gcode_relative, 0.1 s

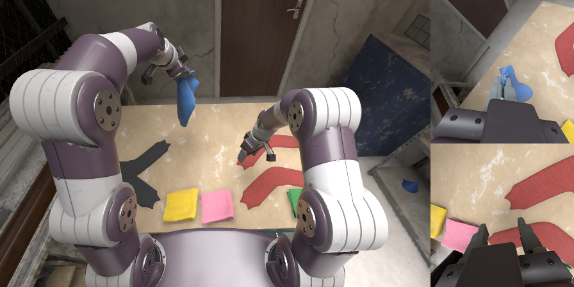R 452 -133 962, 8 17 -98, 57 -82 -10, 60. L 611 106 1246, 65 -23 -73, -72 -50 -48, 8. Base. Head 0 52. Camera 18 0 1599, 62 0 -79, 0 -100 0

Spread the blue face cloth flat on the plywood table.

T1 G91 G1 X1.2 Y-0.9 Z4.8 A0.5 B-1.3 C0.9 S60.0
T2 G91 G1 X-1.6 Y-1.2 Z0.1 A2.5 B-0.6 C-2.6 S8.3
